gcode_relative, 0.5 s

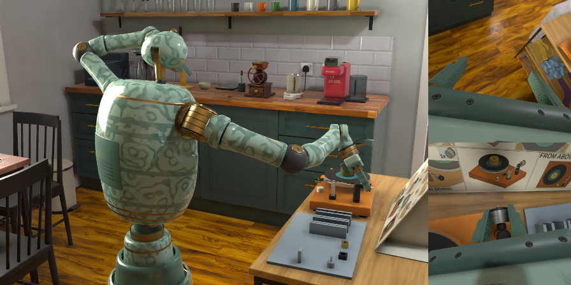R 581 -537 103, 9 -59 -80, -82 -50 28, 28. L 411 320 441, 66 -16 -73, -24 -97 -1, 110. Base. Camera -806 -1450 724, 59 76 -28, 79 -62 -1

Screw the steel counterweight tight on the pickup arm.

T1 G91 G1 X0.6 Y0.6 Z0.7 A-6.7 B11.0 C-0.7 S24.9
